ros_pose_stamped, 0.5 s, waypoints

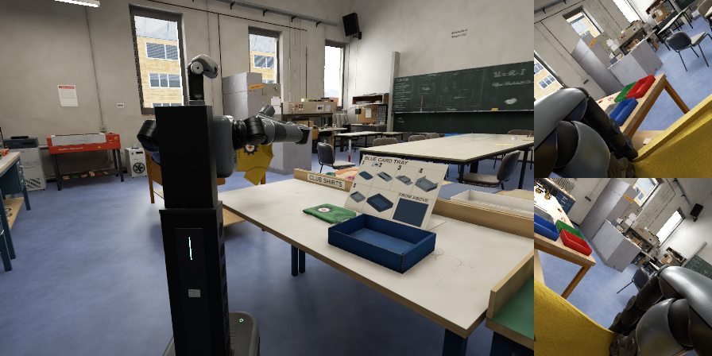R 754 -235 1171, 41 1 -91, 91 -1 41, 0, tips 15 37 124, 24 51 125, 6 54 126, -13 48 121. L 746 146 1172, 42 -1 -91, -91 4 -42, 0, tips 13 -37 123, 24 -50 125, 6 -52 125, -13 -48 121. Base. Camera -1137 -360 1292, 97 7 -22, 6 -100 -2
right_pose: {position: {x: 0.7542, y: -0.2352, z: 1.1708}, orientation: {x: 0.695, y: 0.687, z: 0.154, w: 0.146}}
right_gripper: {position: 0.0000}
right_thumb: {thumb_x: 0.0146, thumb_y: 0.0368, thumb_z: 0.1241}
right_index: {index_x: 0.0238, index_y: 0.0515, index_z: 0.1252}
right_middle: {middle_x: 0.0056, middle_y: 0.0541, middle_z: 0.1265}
right_ring: {ring_x: -0.0126, ring_y: 0.0479, ring_z: 0.1214}
left_pose: {position: {x: 0.7459, y: 0.1456, z: 1.1722}, orientation: {x: -0.676, y: 0.705, z: -0.150, w: 0.152}}
left_gripper: {position: 0.0000}
left_thumb: {thumb_x: 0.0134, thumb_y: -0.0370, thumb_z: 0.1233}
left_index: {index_x: 0.0237, index_y: -0.0497, index_z: 0.1247}
left_middle: {middle_x: 0.0056, middle_y: -0.0523, middle_z: 0.1254}
left_ring: {ring_x: -0.0126, ring_y: -0.0476, ring_z: 0.1211}
base: {forward: 0.0000, left: 0.0000, turn_left: 0.000}

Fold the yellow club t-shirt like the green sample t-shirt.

right_pose: {position: {x: 0.7568, y: -0.2286, z: 1.1795}, orientation: {x: 0.703, y: 0.679, z: 0.151, w: 0.150}}
right_thumb: {thumb_x: 0.0231, thumb_y: 0.0784, thumb_z: 0.1016}
right_index: {index_x: 0.0218, index_y: 0.0266, index_z: 0.1126}
right_middle: {middle_x: 0.0056, middle_y: 0.0386, middle_z: 0.1183}
right_ring: {ring_x: -0.0131, ring_y: 0.0474, ring_z: 0.1212}
left_pose: {position: {x: 0.7595, y: 0.1532, z: 1.1817}, orientation: {x: -0.668, y: 0.713, z: -0.151, w: 0.150}}
left_thumb: {thumb_x: 0.0223, thumb_y: -0.0754, thumb_z: 0.1021}
left_index: {index_x: 0.0218, index_y: -0.0255, index_z: 0.1120}
left_middle: {middle_x: 0.0056, middle_y: -0.0392, middle_z: 0.1179}
left_ring: {ring_x: -0.0130, ring_y: -0.0478, ring_z: 0.1211}
